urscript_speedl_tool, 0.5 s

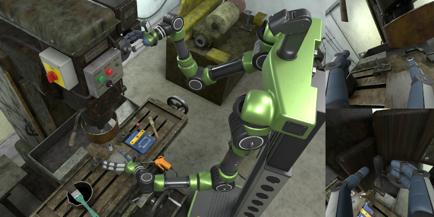R -159 801 1062, -94 34 4, 5 0 100, 50, tips 0 -34 146, 12 33 147, -12 33 147. L -241 1244 722, -91 -2 42, 36 48 80, 126, tips 0 75 145, 12 -74 147, -12 -74 147. Base. Camera 1355, 1 77 64, 100 -1 0

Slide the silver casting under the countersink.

speedl(in_tool([0.002, -0.006, 0.025, 0.00, 0.00, 0.00]), a=5) # right
rq_move(153) # right
set_thumb([0.000, 0.000, 0.000]) # right
set_index([0.000, 0.000, 0.000]) # right
set_middle([0.000, 0.000, 0.000]) # right
speedl(in_tool([-0.019, 0.036, 0.031, 0.01, 0.00, 0.00]), a=5) # left
rq_move(0) # left
set_thumb([0.000, 0.000, 0.000]) # left
set_index([0.000, 0.000, 0.000]) # left
set_middle([0.000, 0.000, 0.000]) # left
set_base([0.000, 0.000, 0.000])
